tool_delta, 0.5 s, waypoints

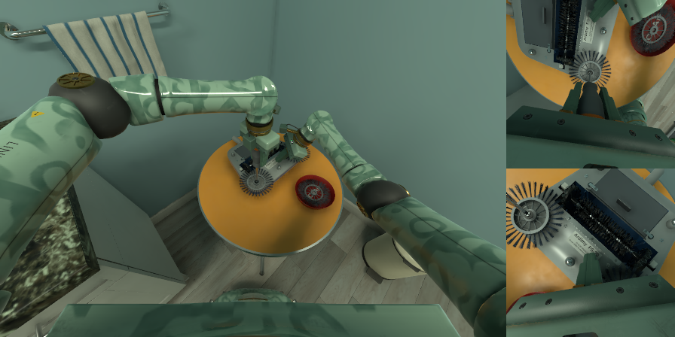R 106 523 459, -51 86 3, -12 -11 99, 0. L 17 403 355, 1 100 1, 67 0 -75, 32. Base. Head 0 52. Camera 1334, 0 79 62, 100 0 0

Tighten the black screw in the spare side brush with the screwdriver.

R496499506500499500501 L498502507497500623468 B500500500
